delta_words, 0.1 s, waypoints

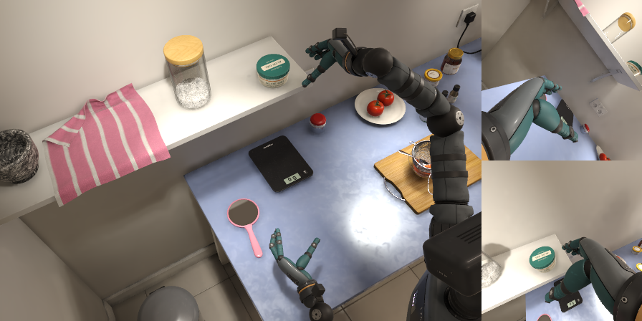R 121 775 853, -71 69 15, 19 -2 98, 96, tips 16 -12 123, 21 106 124, 4 107 126, -12 107 122, -28 104 102. L 78 1148 554, 26 0 96, 96 0 -26, 96, tips 15 12 123, 21 -103 125, 4 -106 126, -13 -107 122, -28 -105 102. Camera 1351, -6 81 59, 100 7 0

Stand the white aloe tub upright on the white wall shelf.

R right 9 up 4 near 12 ccw 1t501499500i500501500m499500500r499500500l500500500 L away 1 tipnear 1 tipleft 1t500498501i500497499m500500500r500500500l500501500
